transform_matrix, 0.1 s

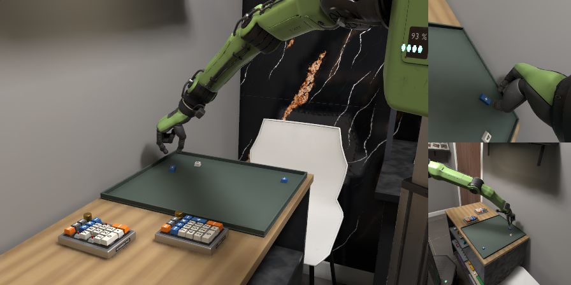R 96 -799 73, -17 -16 -97, 81 -59 -4, 12, tips 15 27 124, 15 66 125, 7 43 74, -10 40 66. Base. Camera 656 324 500, -51 -80 -31, -85 53 1
matrix: 0.569 0.806 -0.166 0.096 0.789 -0.591 -0.164 -0.799 -0.230 -0.037 -0.972 0.073; gripper: 0.012; thumb: 0.015 0.027 0.124; index: 0.015 0.066 0.125; middle: 0.007 0.043 0.074; ring: -0.010 0.040 0.066
base: 0.000 0.000 0.000

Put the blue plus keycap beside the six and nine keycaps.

matrix: 0.567 0.806 -0.169 0.096 0.792 -0.590 -0.157 -0.800 -0.226 -0.045 -0.973 0.050; thumb: 0.015 0.028 0.124; middle: 0.006 0.043 0.074
